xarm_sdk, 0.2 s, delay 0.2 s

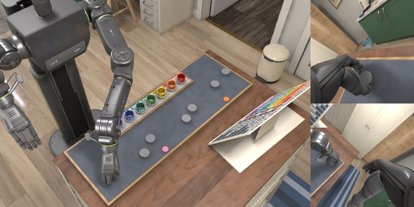R 472 -318 310, 0 0 -100, 100 0 0, 81, tips 13 -10 103, 18 89 104, 3 90 105, -11 90 102, -24 88 86. L 616 -171 35, 0 0 -100, -75 66 0, 37, tips 13 -13 105, 20 -63 106, 5 -63 106, -8 -33 55, -18 -33 50. Camera 1142 -370 1106, -48 40 -78, 67 74 -3
right.set_servo_cartesian([472.1, -318.3, 310.4, -179.9, -0.1, 90.0])
right.set_gripper_position(850)
right.move_thumb(12.5, -10.4, 103.3)
right.move_index(17.7, 89.0, 104.3)
right.move_middle(3.3, 89.6, 105.3)
right.move_ring(-10.5, 89.9, 102.2)
right.move_little(-23.7, 87.8, 85.8)
left.set_servo_cartesian([616.3, -171.5, 34.8, 179.8, 0.0, -131.6])
left.set_gripper_position(390)
left.move_thumb(13.0, -13.4, 104.7)
left.move_index(20.1, -63.2, 105.5)
left.move_middle(4.8, -62.8, 105.5)
left.move_ring(-8.4, -33.4, 55.2)
left.move_little(-18.1, -32.7, 49.8)

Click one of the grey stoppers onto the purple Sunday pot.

right.set_servo_cartesian([472.1, -318.4, 310.3, -179.9, -0.1, 89.9])
left.set_servo_cartesian([609.4, -164.7, 39.2, 179.8, 0.0, -131.6])
left.set_gripper_position(202)
left.move_thumb(13.9, -30.0, 101.7)
left.move_index(19.1, -55.1, 104.0)
left.move_middle(4.8, -55.2, 103.2)
left.move_ring(-8.4, -33.4, 53.2)
left.move_little(-17.1, -32.7, 47.9)
